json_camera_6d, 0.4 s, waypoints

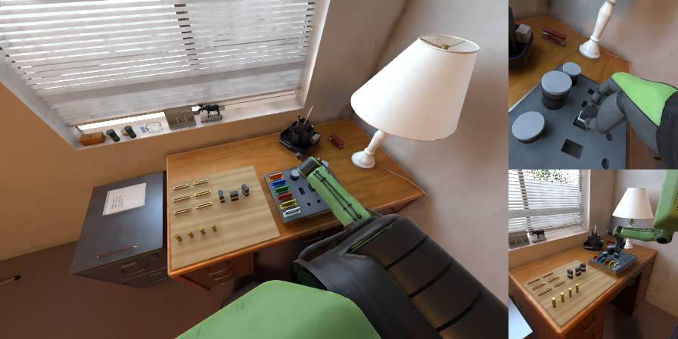R 286 56 852, -6 49 87, 96 -22 19, 15, tips 15 31 124, 24 61 125, 6 61 125, -10 43 55. Base. Head -28 52. Camera 812, 0 -62 -79
{"arm": {"position": [0.286, 0.056, 0.852], "rotation": [-0.283, -0.842, 0.459, 0.957, -0.218, 0.190], "gripper": 0.015, "thumb": [0.015, 0.031, 0.124], "index": [0.024, 0.061, 0.125], "middle": [0.006, 0.061, 0.125], "ring": [-0.010, 0.043, 0.055]}, "base": [0.000, 0.000, 0.000], "head": [-0.488, 0.907]}

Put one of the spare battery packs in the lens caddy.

{"arm": {"position": [0.285, 0.057, 0.855], "rotation": [-0.292, -0.836, 0.465, 0.954, -0.224, 0.197], "gripper": 0.001, "thumb": [0.016, 0.044, 0.121], "index": [0.023, 0.055, 0.123], "middle": [0.005, 0.054, 0.122], "ring": [-0.010, 0.043, 0.055]}, "base": [0.000, 0.000, 0.000], "head": [-0.485, 0.907]}
